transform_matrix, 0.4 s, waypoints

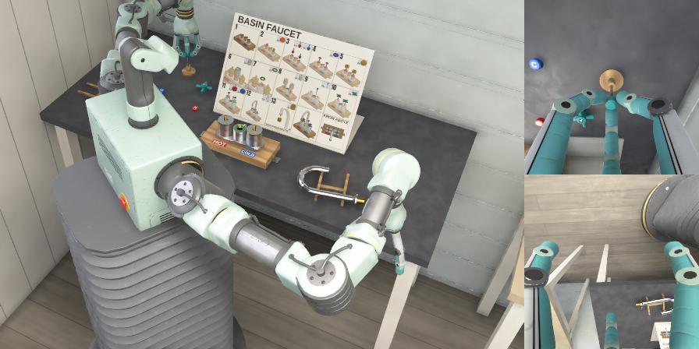R 376 -454 1108, 0 0 -100, 0 100 0, 142, tips 0 -82 147, 71 41 147, -71 41 147. L 458 680 931, 1 0 -100, 39 92 1, 18, tips 0 16 147, 15 -9 147, -15 -8 147. Base. Camera -341 -1050 2205, 39 59 -71, 85 -52 3
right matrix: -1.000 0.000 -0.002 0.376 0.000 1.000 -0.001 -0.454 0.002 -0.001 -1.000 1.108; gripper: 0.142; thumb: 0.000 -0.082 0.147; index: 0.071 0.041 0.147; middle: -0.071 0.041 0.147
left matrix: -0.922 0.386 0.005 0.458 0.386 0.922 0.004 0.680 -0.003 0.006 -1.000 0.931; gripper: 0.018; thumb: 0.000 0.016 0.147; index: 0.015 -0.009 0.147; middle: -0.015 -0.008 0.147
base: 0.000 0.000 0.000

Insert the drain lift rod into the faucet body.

right matrix: -1.000 0.000 -0.001 0.375 0.000 1.000 -0.001 -0.454 0.001 -0.001 -1.000 1.108
left matrix: -0.918 0.396 0.004 0.458 0.396 0.918 -0.004 0.680 -0.006 -0.002 -1.000 0.931; gripper: 0.000; thumb: 0.000 0.009 0.144; index: 0.006 -0.004 0.144; middle: -0.006 -0.003 0.143
base: 0.000 0.000 -0.001
